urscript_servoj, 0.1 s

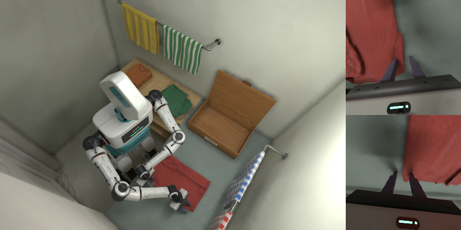R joints 89 11 -116 67 -106 45 -118, 659 -44 818, 48 12 -87, -14 99 6, 42. L joints 80 -10 -100 86 74 -88 106, 361 -101 817, 13 10 -99, 14 -99 -8, 42. Torso joints 355. Base. Camera 658 -278 2303, -33 39 -86, 71 70 5
servoj([1.5530, 0.1983, -2.0322, 1.1693, -1.8571, 0.7783, -2.0581]) # right
rq_move(171) # right
servoj([1.3954, -0.1745, -1.7512, 1.4961, 1.2936, -1.5309, 1.8471]) # left
rq_move(170) # left
set_torso([0.355])
set_base([0.000, 0.000, 0.0000])

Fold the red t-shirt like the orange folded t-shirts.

servoj([1.5448, 0.1930, -2.0279, 1.1550, -1.8444, 0.7743, -2.0713]) # right
rq_move(185) # right
servoj([1.3940, -0.1676, -1.7529, 1.5035, 1.2913, -1.5292, 1.8486]) # left
rq_move(184) # left
set_base([0.000, 0.000, -0.0001])
